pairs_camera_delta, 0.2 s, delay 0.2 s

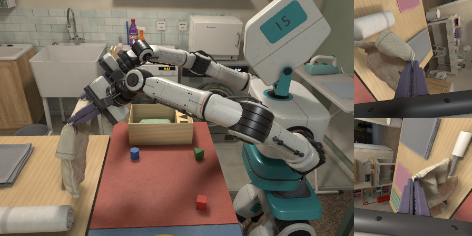R -323 -73 965, -79 62 3, 53 65 54, 3. L -309 10 823, -82 41 40, -54 -77 -32, 4. Base. Camera 773, 3 -87 -50

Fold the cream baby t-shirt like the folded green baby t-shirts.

R: position x=+13 y=+17 z=+12 rotation rx=+0.8 ry=+0.5 rz=-1.0 grip=-2 | L: position x=+13 y=+17 z=+10 rotation rx=-0.1 ry=+0.4 rz=-0.6 grip=-4
